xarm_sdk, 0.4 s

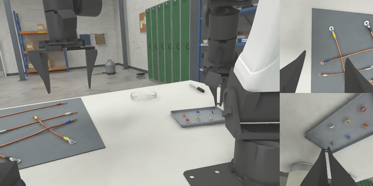R 258 -367 893, 31 -18 -93, 51 86 1, 7. L 270 -35 964, -2 -1 -100, -8 100 -1, 75. Camera -141 -97 1042, 95 -19 -26, -21 -98 -6
right.set_servo_cartesian([258.4, -367.1, 893.3, 179.7, 21.1, 148.9])
right.set_gripper_position(82)
left.set_servo_cartesian([269.5, -34.9, 963.8, -179.7, -1.0, -175.5])
left.set_gripper_position(850)

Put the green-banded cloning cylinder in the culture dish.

right.set_servo_cartesian([325.2, -328.3, 907.0, 179.6, 21.1, 159.1])
right.set_gripper_position(57)
